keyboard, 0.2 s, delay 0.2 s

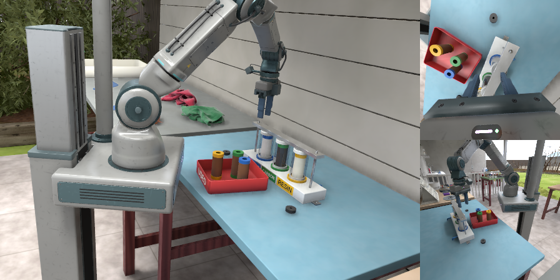R 224 336 1264, 0 100 0, 58 1 81, 47. Base. Camera 557, 3 34 94, 100 -7 0

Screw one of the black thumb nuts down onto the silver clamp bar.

> a25 f10 w25 q8
